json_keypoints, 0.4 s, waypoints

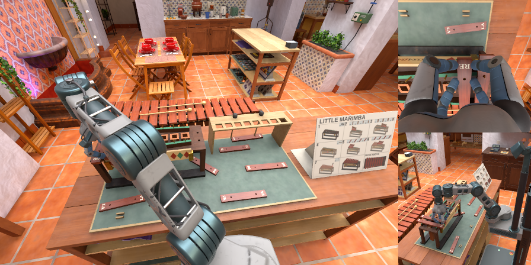R 480 429 245, 0 0 -100, 70 71 0, 43, tips 0 -32 156, 31 0 157, 0 31 157, -32 0 157. Base. Head -8 43. Camera 22 152 722, 73 -10 -68, -14 -99 0
{"arm": {"points": [480.2, 429.2, 365.4, 457.5, 406.6, 245.4, 502.2, 451.8, 245.3], "thumb": [0.0, -31.7, 156.2], "index": [30.9, 0.0, 156.7], "middle": [0.0, 30.8, 156.7], "ring": [-31.9, 0.0, 156.7]}, "base": [0.0, 0.0, 0.000], "head": [-0.138, 0.749]}

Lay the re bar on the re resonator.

{"arm": {"points": [480.3, 429.0, 365.2, 455.9, 404.7, 245.2, 504.2, 453.6, 245.2], "thumb": [0.0, -35.3, 156.2], "index": [34.4, 0.0, 156.7], "middle": [0.0, 34.3, 156.8], "ring": [-35.5, 0.0, 156.8]}, "base": [0.1, 0.0, 0.000]}
